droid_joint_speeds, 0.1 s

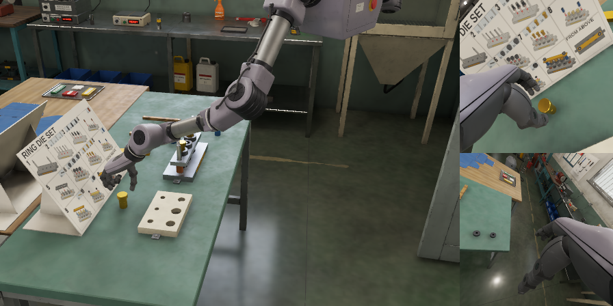R joints -13 69 127 43 -62 40, 449 -425 376, 0 0 -100, 100 0 0, 96, tips 15 -12 123, 26 105 124, 5 106 125, -16 106 122, -40 102 103. L joints -12 41 70 26 -29 30, 359 636 81, 0 0 -100, -86 -50 0, 52, tips 15 -13 124, 23 -80 125, 5 -80 125, -11 -40 66, -27 -38 59. Torso joints 673. Base. Camera -664 1349 869, 55 -68 -48, -77 -64 2

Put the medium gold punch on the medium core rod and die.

[0.00, 0.02, 0.00, 0.01, 0.01, 0.01, 0.00, 0.000, 0.000, 0.000, 0.000, 0.000, 0.000, 0.000, 0.000, 0.000, 0.000, 0.000, 0.000, 0.000, 0.000, 0.000, 0.16, -0.12, -0.24, 0.05, 0.08, -0.22, 0.47, -0.001, -0.020, 0.000, 0.001, 0.010, 0.000, 0.000, 0.021, 0.000, 0.000, 0.000, 0.000, 0.000, 0.000, 0.000, -0.001, 0.000, 0.000, 0.00]
